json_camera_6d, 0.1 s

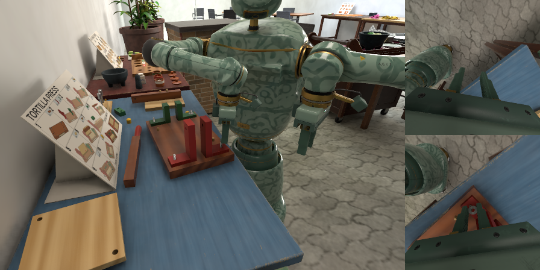R 73 8 762, -4 87 49, -12 48 -87, 20. L 267 28 603, 3 86 51, -65 40 -64, 36. Base. Camera 483, -3 -86 -51
{"right": {"position": [0.073, 0.008, 0.762], "rotation": [0.992, 0.089, -0.087, -0.119, 0.478, -0.870], "gripper": 0.020}, "left": {"position": [0.267, 0.028, 0.603], "rotation": [0.759, 0.312, -0.571, -0.650, 0.405, -0.643], "gripper": 0.036}, "base": [0.000, 0.000, 0.000]}

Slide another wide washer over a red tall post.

{"right": {"position": [0.073, 0.008, 0.763], "rotation": [0.992, 0.089, -0.087, -0.119, 0.479, -0.870], "gripper": 0.017}, "left": {"position": [0.267, 0.028, 0.603], "rotation": [0.759, 0.312, -0.571, -0.650, 0.405, -0.643], "gripper": 0.036}, "base": [0.000, 0.000, 0.000]}
